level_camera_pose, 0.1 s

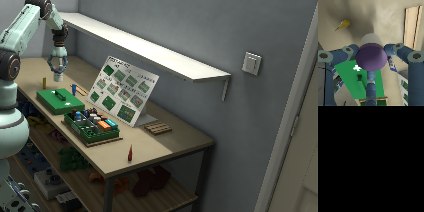R -528 644 1959, 0 100 0, 100 0 -3, 52, tips 0 -33 146, 30 17 146, -30 17 146. Base. Camera 779, 5 38 93, 99 -14 0
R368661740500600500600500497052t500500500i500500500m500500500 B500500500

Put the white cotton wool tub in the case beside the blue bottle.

R373652731500600500599500488037t500509498i490493497m510494497
